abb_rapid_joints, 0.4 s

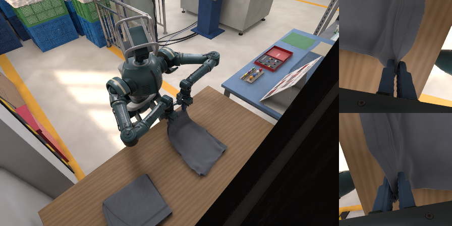R joints 79 29 -82 126 82 -93 6, 320 -47 909, 2 9 -100, 100 -1 2, 10. L joints 95 39 -98 132 87 -78 2, 315 91 910, 3 -10 -99, -100 1 -3, 6. Torso joints 355. Base. Camera 905 -603 1945, -47 44 -76, 72 69 -5
T_ROB_R: MoveAbsJ [79.1,29.3,-82.3,126.2,81.8,-92.5,6.0], vmax, fine, tool0;
T_ROB_R: g_MoveTo 10.0;
T_ROB_L: MoveAbsJ [94.9,39.5,-97.8,132.2,87.4,-78.3,2.3], vmax, fine, tool0;
T_ROB_L: g_MoveTo 6.2;
Set_torso [354.7];
Set_base [0.0,0.0,0.0];

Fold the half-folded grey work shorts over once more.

T_ROB_R: MoveAbsJ [84.0,28.6,-78.7,121.8,86.1,-95.2,2.3], vmax, fine, tool0;
T_ROB_R: g_MoveTo 6.1;
T_ROB_L: MoveAbsJ [100.1,39.1,-94.8,127.8,93.0,-81.0,-2.1], vmax, fine, tool0;
T_ROB_L: g_MoveTo 4.9;
Set_base [0.0,-0.1,0.0];
